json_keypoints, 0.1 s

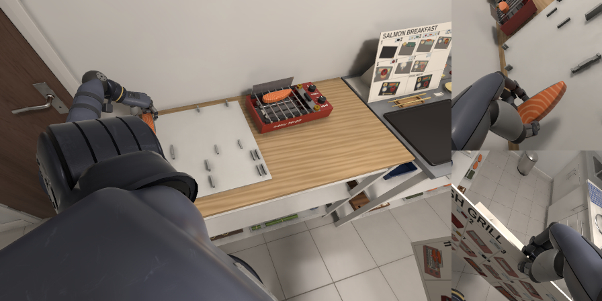R 417 -375 385, -16 14 -98, 73 -65 -21, 0, tips 15 38 125, 21 53 125, 4 50 126, -12 47 121, -27 50 109. L 232 685 85, -1 1 -100, -93 36 1, 22, tips 15 -20 124, 15 -71 125, 7 -44 65, -10 -41 58, -21 -40 53. Base. Head 49 56. Camera 97 54 697, 37 42 -83, 75 -66 0
{"right": {"points": [435.5, -391.0, 502.0, 409.5, -368.2, 386.7, 424.1, -381.3, 382.5], "thumb": [14.7, 38.5, 124.5], "index": [21.2, 52.9, 125.3], "middle": [3.6, 49.9, 126.2], "ring": [-12.3, 46.9, 121.4], "little": [-27.5, 49.6, 108.7]}, "left": {"points": [232.7, 683.8, 205.4, 212.3, 692.1, 85.6, 251.7, 677.0, 85.2], "thumb": [15.1, -20.4, 124.0], "index": [15.3, -71.4, 125.3], "middle": [6.7, -43.8, 65.0], "ring": [-9.6, -41.3, 58.2], "little": [-21.3, -40.4, 52.6]}, "base": [0.0, 0.0, 0.000], "head": [0.852, 0.978]}

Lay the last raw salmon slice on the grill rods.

{"right": {"points": [435.8, -391.3, 502.6, 409.7, -368.4, 387.3, 424.3, -381.5, 383.1], "thumb": [14.3, 54.6, 118.5], "index": [20.4, 43.8, 121.7], "middle": [4.2, 44.9, 123.7], "ring": [-12.2, 44.3, 120.2], "little": [-27.5, 49.5, 108.6]}, "left": {"points": [277.4, 654.2, 211.3, 264.1, 657.1, 91.3, 290.6, 651.2, 91.3], "thumb": [16.0, -27.2, 123.8], "index": [16.0, -65.5, 124.3], "middle": [6.7, -44.6, 64.6], "ring": [-10.4, -41.9, 57.5], "little": [-21.2, -41.1, 52.0]}, "head": [0.854, 0.978]}
